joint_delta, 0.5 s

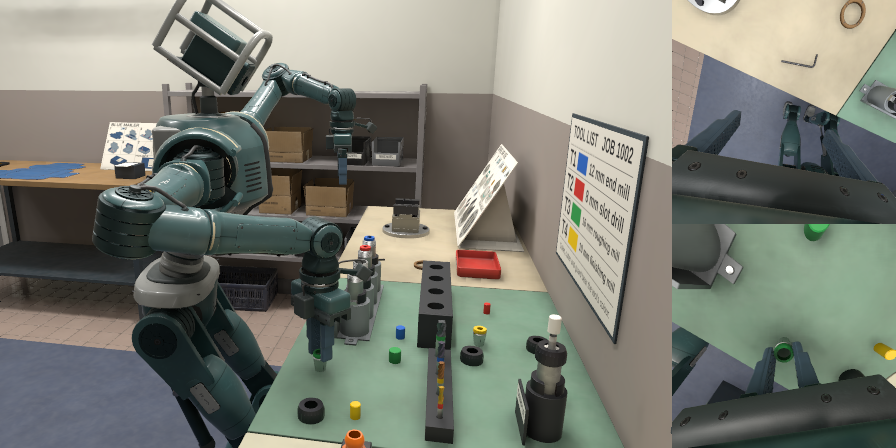R joints 89 99 -105 130 -100 78 -6, 280 -399 40, 0 0 -100, 62 -79 0, 24. L joints -27 127 42 126 122 -79 54, 341 239 231, 0 0 -100, 0 -100 0, 110. Torso joints 394. Base. Camera 286 -1251 512, 2 96 -27, 100 -3 0

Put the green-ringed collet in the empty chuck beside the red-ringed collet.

R611472587530619656549476 B500500500
